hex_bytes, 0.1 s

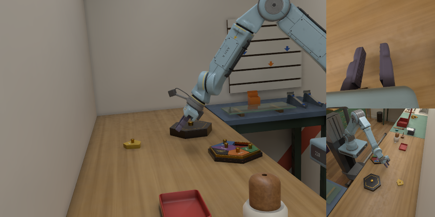R 35 318 1216, -63 78 1, 2 0 100, 24. Camera 404, -1 20 98, 100 7 0

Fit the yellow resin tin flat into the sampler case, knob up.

86D80B8597648068B2A96
